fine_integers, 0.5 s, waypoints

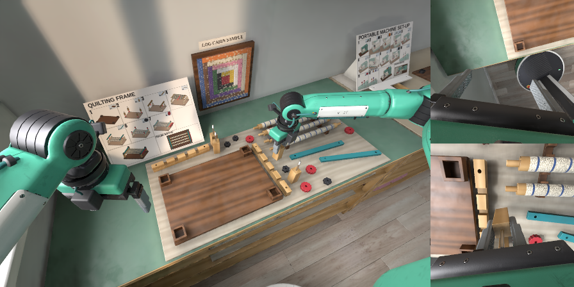R 526 -394 96, 1 0 -100, -13 -99 0, 27. L 584 157 314, 0 0 -100, -71 -71 -1, 110. Base. Camera 296 112 709, 52 -42 -75, -67 -74 -5
52576,-39387,9592,-31338,2096,-142,2705,58436,15666,31432,-28960,12040,-15,11000,0,0,0

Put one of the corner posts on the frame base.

60550,-35078,13752,-31159,4314,5,89,58502,15663,31374,-28966,12039,-18,11000,-56,-71,0
